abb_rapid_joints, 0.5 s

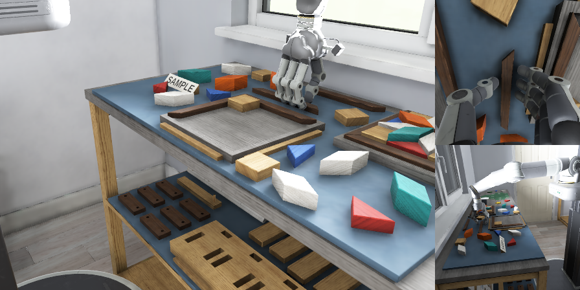R joints -17 89 -70 71 56 86 105, 696 -190 43, -3 0 -100, -100 2 3, 36, tips 0 -31 176, 30 28 178, 0 29 178, -30 28 178. Torso joints 858. Base. Camera -117 -844 375, 57 71 -42, 78 -63 0
MoveAbsJ [-17.4,88.8,-70.0,70.7,55.8,86.2,104.6], vmax, fine, tool0;
g_MoveTo 36.0;
Set_thumb [0.0,-30.5,175.8];
Set_index [30.3,28.3,177.9];
Set_middle [0.0,28.7,177.9];
Set_ring [-30.3,28.3,177.8];
Set_torso [858.4];
Set_base [0.0,0.0,0.0];

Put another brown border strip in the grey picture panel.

MoveAbsJ [-17.4,89.3,-69.7,70.6,56.4,85.5,104.8], vmax, fine, tool0;
g_MoveTo 36.4;
Set_thumb [0.0,-31.0,175.9];
Set_index [30.3,28.6,177.8];
Set_middle [0.0,28.8,177.8];
Set_ring [-30.3,28.4,177.8];
